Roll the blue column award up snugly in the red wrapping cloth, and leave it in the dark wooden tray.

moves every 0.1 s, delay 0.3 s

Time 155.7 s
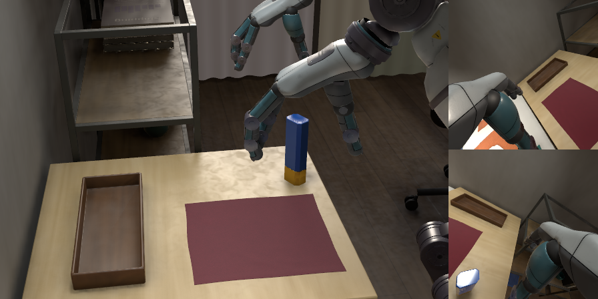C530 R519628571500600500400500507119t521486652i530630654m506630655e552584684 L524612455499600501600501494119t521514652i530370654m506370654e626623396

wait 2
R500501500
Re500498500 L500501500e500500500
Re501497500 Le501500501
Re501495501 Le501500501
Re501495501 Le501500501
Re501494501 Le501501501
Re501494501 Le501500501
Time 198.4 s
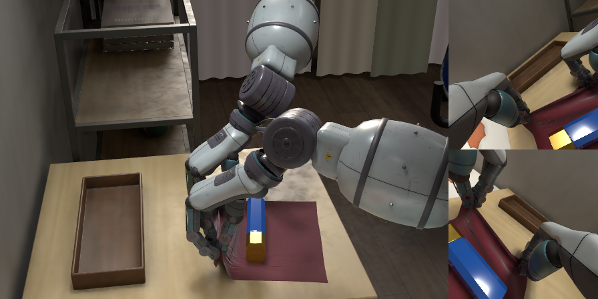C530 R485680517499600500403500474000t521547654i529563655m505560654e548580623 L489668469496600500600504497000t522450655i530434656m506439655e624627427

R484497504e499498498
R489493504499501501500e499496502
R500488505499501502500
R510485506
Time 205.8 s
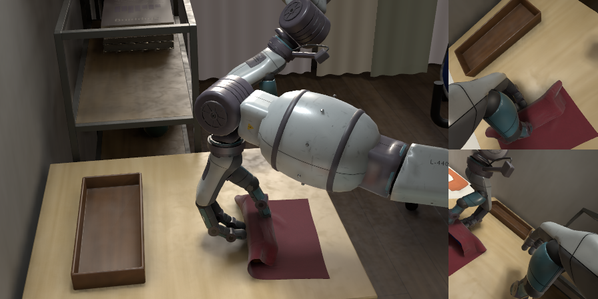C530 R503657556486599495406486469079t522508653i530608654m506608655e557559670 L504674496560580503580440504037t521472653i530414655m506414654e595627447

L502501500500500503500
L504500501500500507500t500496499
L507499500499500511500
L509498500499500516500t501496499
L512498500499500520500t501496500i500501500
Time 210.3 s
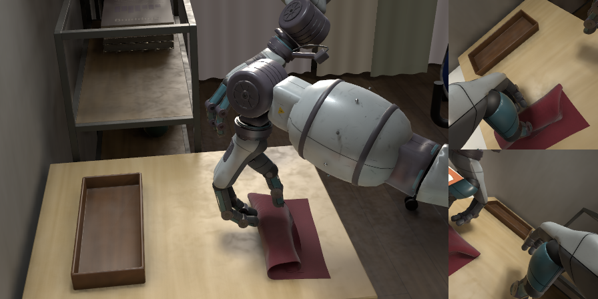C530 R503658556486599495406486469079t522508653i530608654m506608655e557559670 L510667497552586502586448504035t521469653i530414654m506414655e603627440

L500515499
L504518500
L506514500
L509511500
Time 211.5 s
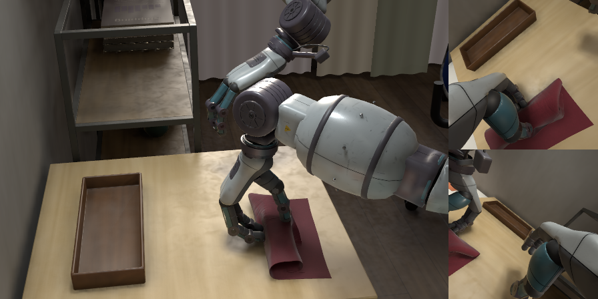C530 R503658556486599495406486469079t522508653i530608654m506608655e557559670 L513676497551586503586449504038t521472653i530414654m506415654e607630439

Lt501493499
hold
L502505500500500502500
L504504500499500506500
L507503500499500511500
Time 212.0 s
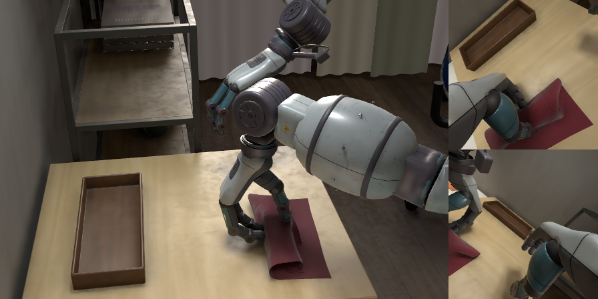C530 R503658556486599495406486468079t522508653i530608654m506608655e557559670 L513676497551586503586448504035t521471653i530415654m506416654e607630439

L510502500499500516500
L513501500499501520500m500501500
L514501500499501521500t501492499i500502499e542497477
L514502501499500521500m500502500e543497479
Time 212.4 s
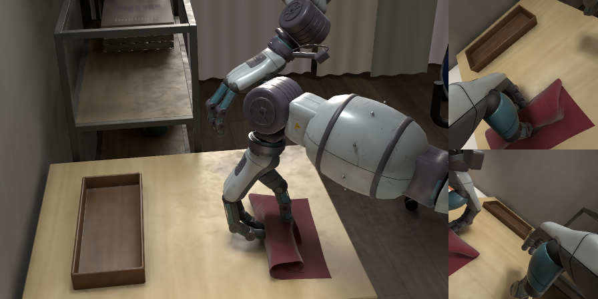C530 R503658556486599495406486469079t522508653i530608654m506608655e557559670 L515675497538593502593462505035t521471653i530415654m506415654e613630436

L514503501499500521500t501494500i500502500m500502500
L514504501499500521500i500502500
L515505501499500521500
L515506501499500521500
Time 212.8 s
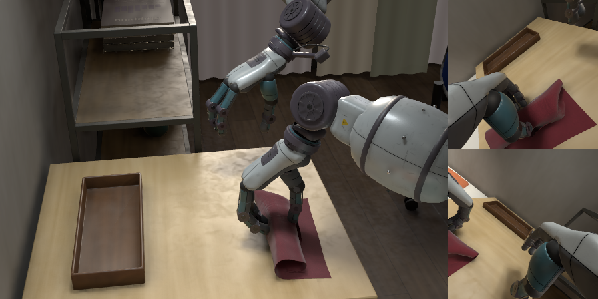C530 R503658556486599495406486468079t522508653i530608654m506608655e557559670 L518674497513599500599487505036t521470653i530414654m506414654e628628427

L514507501499501521500
L514507501499501521500
L514507502499500521500t500495499
L514508502499500521500t500497499
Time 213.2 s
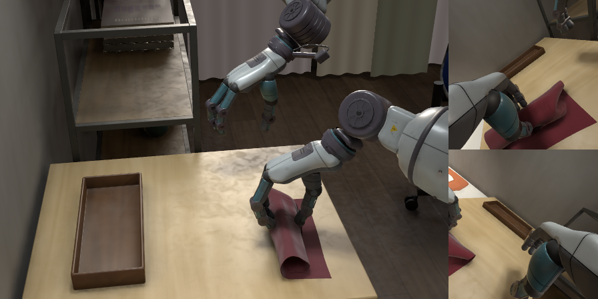C530 R503658556486599495406486468079t522508653i530608654m506608655e557559670 L522673497484599499599516505036t521470653i530413655m506413654e646629424

L513508502499500520500i500504499
L513508502499500520500
L513508502499500520500t501496499i500505499m500505499
L513509501499500520500e559529550
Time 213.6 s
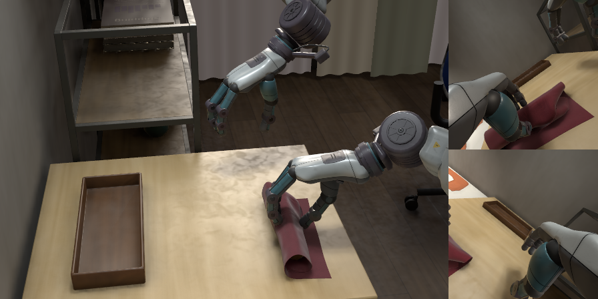C530 R503658556486599495406486468079t522508653i530608654m506608655e557559670 L525673497456590498590544504036t521469653i530412655m506412655e665635428

L512509501499500519500e554527555
L510509501499500518500t500498500e546525558
L507508501499500515500e539524561
L506506501499500511500e531521559
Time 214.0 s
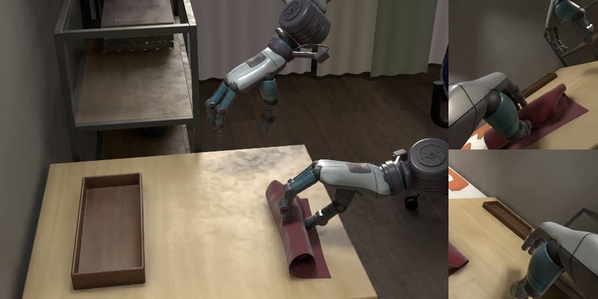C530 R503657556486599495406486468079t522508653i530608654m506608655e557559670 L529674497433575497575567504032t522466652i530413654m505413654e687645446

L505496501500500503500e514506522
L504485500501500496500
L501479498501500490500t500506501i500496501m500496501e477474440
L500482498501500485500t500519501i500484501m500483501e467471435
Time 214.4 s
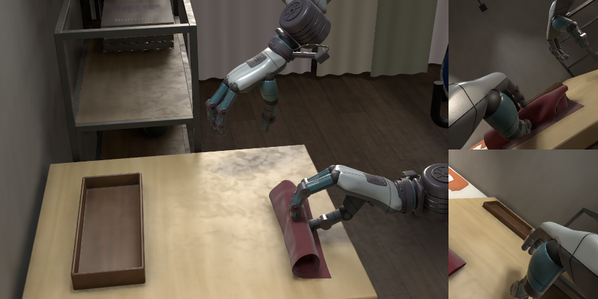C530 R503657556486599495406485469079t522508653i530608654m506608655e557559670 L532673498423564496564577503028t522465652i530416654m505416654e700652464

L498487499501500482500t500526501i500477501m500478501
L496493501501500481500i500482500m500482500
L495495500501500481500t500511500
L494496500501500480500
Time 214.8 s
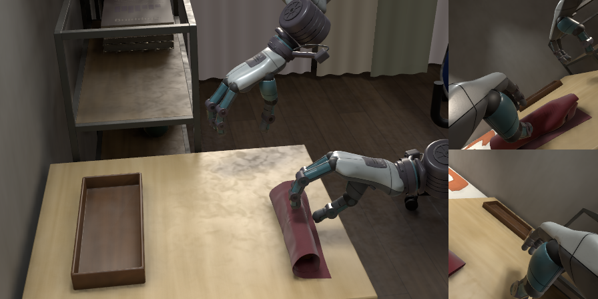C530 R503657556486599495406486468079t522508653i530608654m506608655e557559670 L532667497435576497576565504060t522481653i530401655m505401655e688641441

L494496499501500480500
L494496499501500481500
L494497499501500481500e455481481
L494496500501500481500e455483486
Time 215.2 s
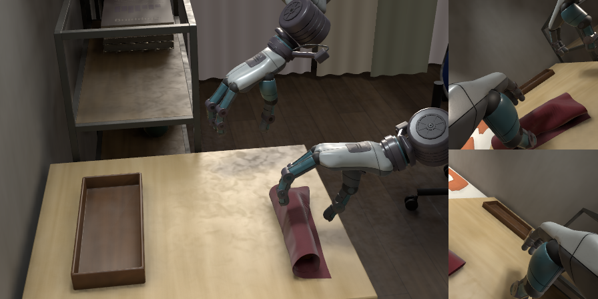C530 R503657556486599495406485469079t522508653i530608654m506608655e557559670 L531666497457590498590543504080t522492653i530392655m505392655e668632426

L493496499501500481500
L494497499501500481500
L495498499501500484500
L496497499501500488500
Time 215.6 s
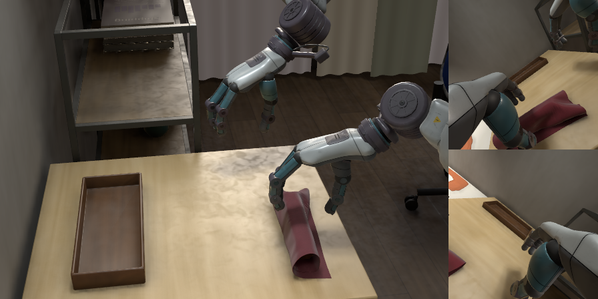C530 R503657556486599495406485469079t522508653i530608654m506608655e557559670 L530665497482598499598518504080t522492653i530392655m505392655e651625420

hold
hold
hold
hold
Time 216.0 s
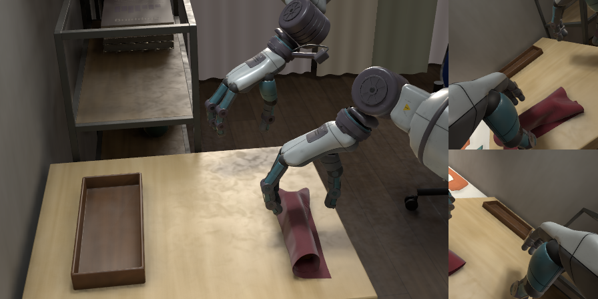C530 R503658556486599495406486468079t522508653i530608654m506608655e557559670 L529664497499600500600501504080t522492653i530392655m505392655e641624420

hold
L500511501500499499500
L502520501
L507525502
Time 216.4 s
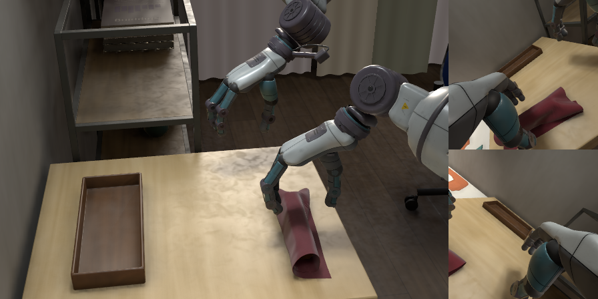C530 R503657556486599495406486468079t522508653i530608654m506608655e557559670 L529664497499600500600501504080t522492653i530392655m505392655e641624420

L511519501
L514508501
L516497501
L516491501
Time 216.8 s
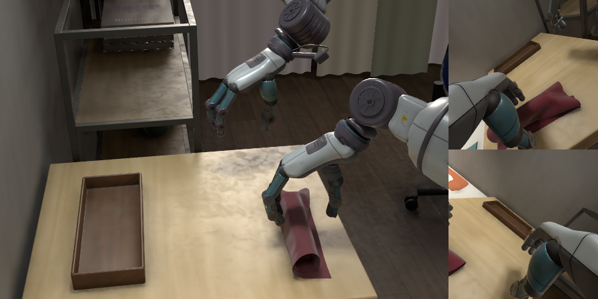C530 R503658556486599495406486468079t522508653i530608654m506608655e557559670 L531673498500600500600500505080t522492653i530392655m505392655e645627422

L517492501
L518494501
L518496501e509490491
L517498501
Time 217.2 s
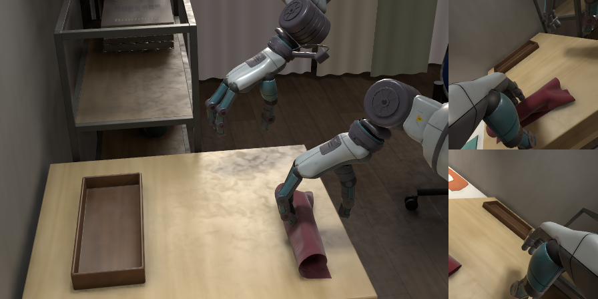C530 R503658556486599495406486468079t522508653i530608654m506608655e557559670 L538670498500600500600500505080t522492653i530392655m505392655e649624419

L515499501t500498500i500501500m500502500
L503499500i499500500m500501500
L491499499t500494500i500503500m500502499
L482499498t500499500i500501500
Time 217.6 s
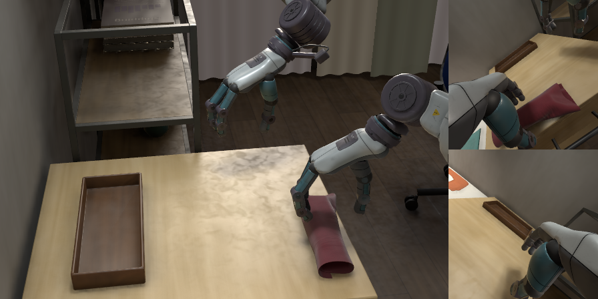C530 R503658556486599495406486468079t522508653i530608654m506608655e557559670 L545669498500600500600500505079t522492653i530392655m505392655e653621417

L482500498t500499500
L488499498t500501500i500501500
hold
hold
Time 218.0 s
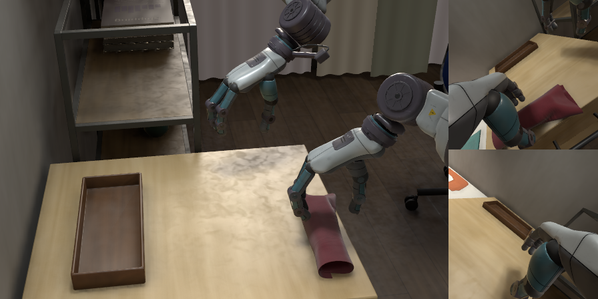C530 R503658556486599495406486469079t522508653i530608654m506608655e557559670 L540669498500600500600500505075t522489653i530394655m505394654e649622418

L500500500
hold
L500506500
L501515500
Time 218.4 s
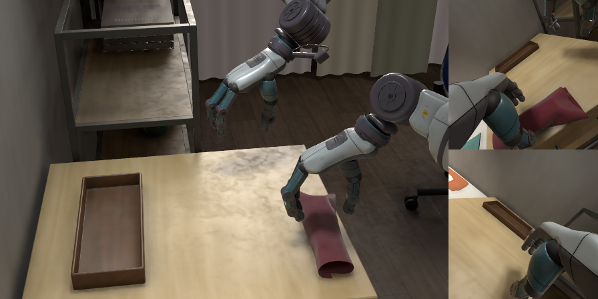C530 R503657556486599495406485468079t522508653i530608654m506608655e557559670 L538669497500600500600500505074t522489653i530395655m505394654e649623418

L502522500501501500500
L502522500
L501517500
L501509500
